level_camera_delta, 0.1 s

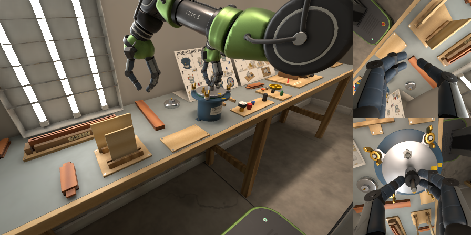R 146 251 749, 5 100 -8, 50 -10 -86, 26, tips 0 -23 146, 12 21 147, -12 21 147. L -112 185 534, 0 100 0, -97 0 25, 19, tips 0 18 145, 12 -18 147, -12 -17 147. Base. Camera 428, -2 50 87, 100 4 0

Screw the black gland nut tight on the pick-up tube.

R499500501500465501482t500502500i500494500m500494500 L500500500500500500499t500500500i500500500m500500500 B500500500
